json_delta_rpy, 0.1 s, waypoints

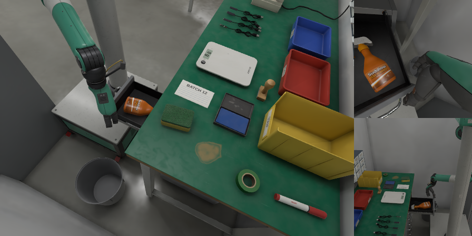R 207 231 613, -29 -28 -91, 71 58 -40, 100, tips 22 -2 153, 30 118 155, 6 118 154. Camera 536 618 1339, -50 -13 -86, -42 90 11

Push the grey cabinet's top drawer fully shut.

{"arm": {"position": {"x": 28.6, "y": -32.1, "z": -23.4}, "rotation": {"roll": 10.1, "pitch": 9.6, "yaw": 7.0}, "thumb": {"thumb_x": 0.1, "thumb_y": -0.6, "thumb_z": -0.8}, "index": {"index_x": 0.0, "index_y": 0.1, "index_z": 0.0}, "middle": {"middle_x": 0.0, "middle_y": 0.2, "middle_z": 0.0}}}
